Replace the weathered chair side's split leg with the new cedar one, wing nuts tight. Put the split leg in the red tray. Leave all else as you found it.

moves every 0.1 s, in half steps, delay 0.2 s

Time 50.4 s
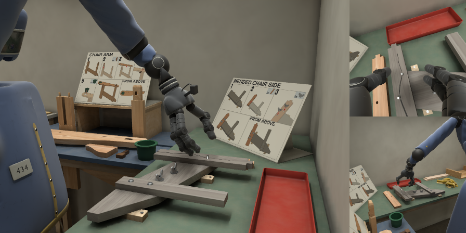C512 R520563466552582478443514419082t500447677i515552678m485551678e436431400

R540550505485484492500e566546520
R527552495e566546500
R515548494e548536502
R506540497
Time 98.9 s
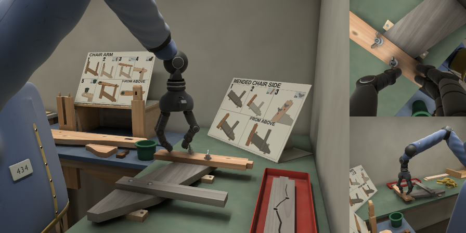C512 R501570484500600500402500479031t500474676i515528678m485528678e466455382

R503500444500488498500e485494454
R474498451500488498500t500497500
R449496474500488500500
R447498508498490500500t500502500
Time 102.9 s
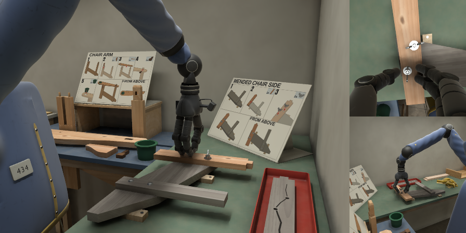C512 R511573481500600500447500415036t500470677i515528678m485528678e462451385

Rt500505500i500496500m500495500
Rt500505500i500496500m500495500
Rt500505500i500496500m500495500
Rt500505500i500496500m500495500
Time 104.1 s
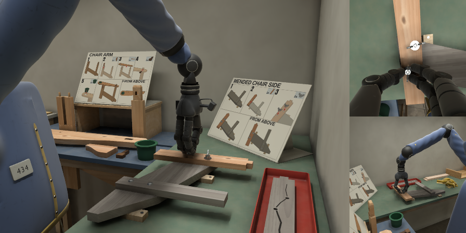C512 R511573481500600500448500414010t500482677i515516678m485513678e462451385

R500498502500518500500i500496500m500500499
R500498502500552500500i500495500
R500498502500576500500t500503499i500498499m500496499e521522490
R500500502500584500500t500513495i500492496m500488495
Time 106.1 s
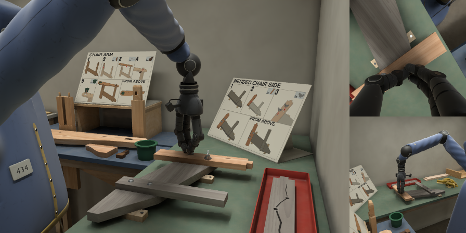C512 R510572481501600499452501588000t500492672i515503675m485515680e474464379

R502502500500456502500t500499500i500499500m500499500
R502500500500452500500t500498500i500501500m500502500
R502494502500456500500t500497500i500501499m500504500
R500468502500470500500t500495501i500501499m500505500e478474501
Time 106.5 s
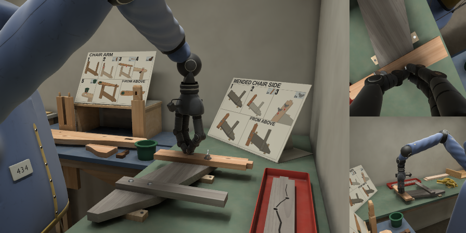C512 R510572481500600499439500579000t500492672i515506676m485514680e472462380

R494438501500480496500t500490502i500509499m500510500
R476428497496466485500t500480503i500517499m500515499
R462440496491446477500t500472503i500525501m500520499
R456454497485436474500t500471503i500527502m500522499
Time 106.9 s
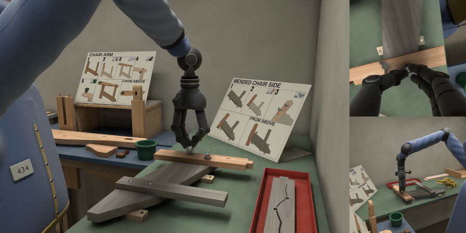C512 R510566481501600500422501562006t500487673i515511676m485520680e467457380

R456464495481434476500t500482501i500520501e428438510
R456470495479434475500m500508499e426440513
R454470495477436477500e426446513
R454470495473438477500
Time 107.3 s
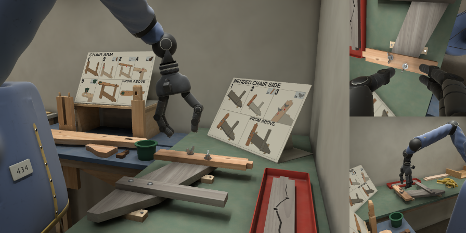C512 R502555479521598495405521521064t500455677i515540678m485543679e452443381

R456468495468440478500
R456468495464440478500
R456470495462442479500e420458529
R456472495460446481500e443470526
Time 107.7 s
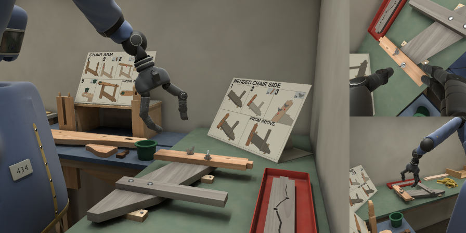C512 R493549477542590491413537468070t500453676i515545678m485545678e435431385

R456470495456448481500e465482524
R458472495454450481500
R456472495450452482500
R454470497448454482500
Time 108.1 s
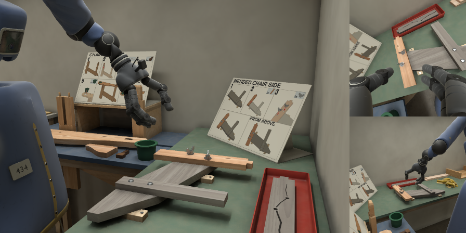C512 R484542475560579487442532425070t500453676i515545678m485545678e421424390

R460472497450460482500
R476484497467476490500
hold
hold
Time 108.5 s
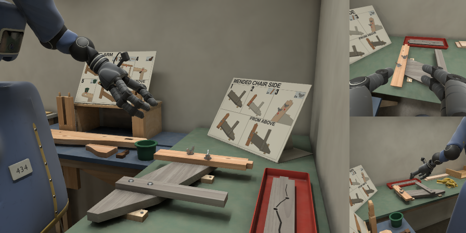C512 R476536474576563484476504403070t500453676i515545678m485545678e405418399

hold
hold
hold
R498498504
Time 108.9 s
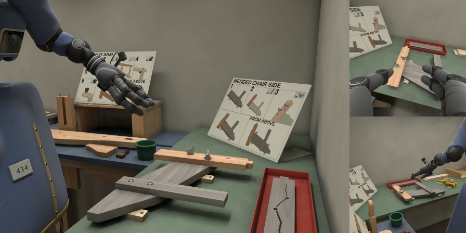C512 R475535473577562484480500402070t500453676i515545678m485545678e403417400

R498498504
R498498504
R498498504
hold
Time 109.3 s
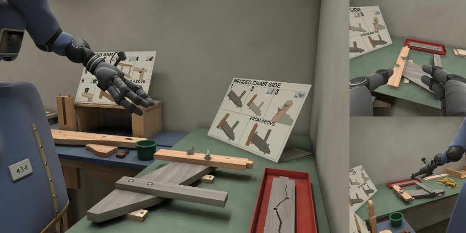C512 R475535473577562484479500402070t500453676i515545678m485545678e403417401

hold
hold
hold
hold
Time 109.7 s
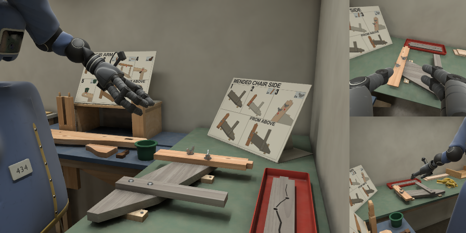C512 R475535473577562484479500402070t500453676i515545678m485545678e403417401

done
